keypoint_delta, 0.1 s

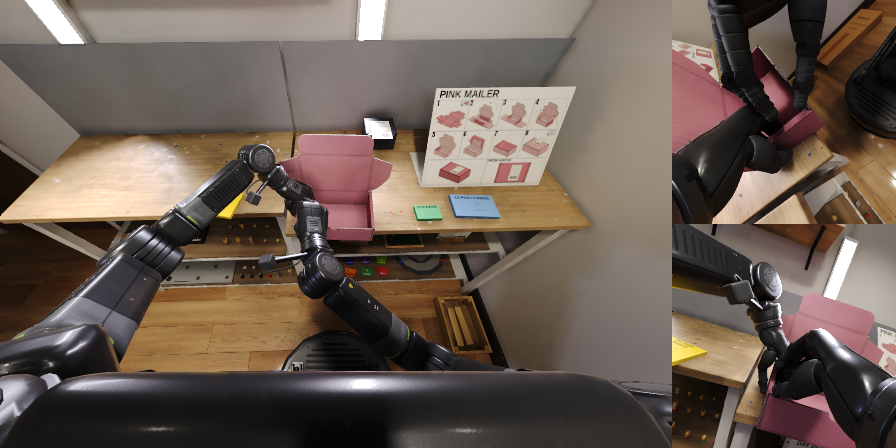R -103 486 362, -36 70 62, 11 -63 77, 21, tips 10 20 127, 21 57 126, 4 56 125, -13 57 122, -28 59 109. L -112 566 414, -10 99 2, -99 -11 11, 4, tips 15 -40 123, 22 -59 124, 5 -58 124, -12 -57 121, -27 -57 109. Base. Head 0 54. Camera 586, 0 83 56, 100 0 0

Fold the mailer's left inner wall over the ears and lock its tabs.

R499502497500497504499503496t503506500i500499500m500501501r500500500l500500500 L499500497505500500496499501t503478490i498514494m500507497r500502499l500500500 B514499503
